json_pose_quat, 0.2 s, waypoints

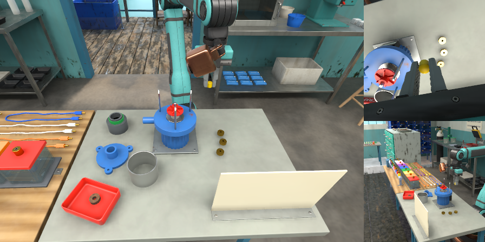R 337 67 229, 0 1 -100, 0 100 1, 17. Camera 927 -60 582, -75 4 -66, 4 100 2
{"arm": {"position": [0.337, 0.067, 0.229], "rotation": [0.001, -0.001, 1.000, 0.005], "gripper": 0.017}}

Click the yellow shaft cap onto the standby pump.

{"arm": {"position": [0.362, 0.009, 0.264], "rotation": [0.001, 0.000, 1.000, 0.001], "gripper": 0.008}}
